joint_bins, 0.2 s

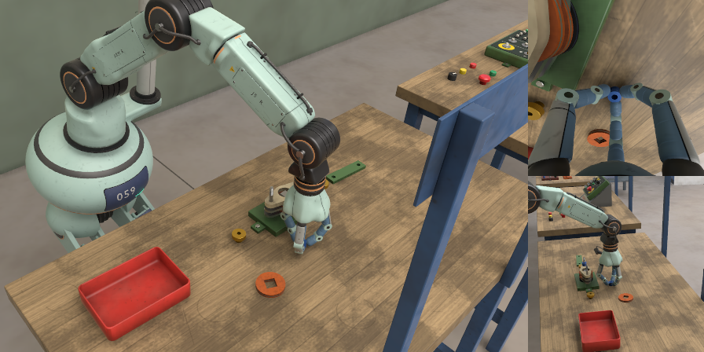R joints -3 36 75 0 58 10, 575 32 14, 1 1 -100, 99 -13 0, 16, tips 0 -18 144, 13 7 143, -14 8 144. Torso joints 190. Base. Camera 971 -649 791, -47 63 -61, 78 62 5

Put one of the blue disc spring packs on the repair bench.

128 125 126 128 133 128 31 128 124 129 132 131 130 123 131 130 128 128 128 128
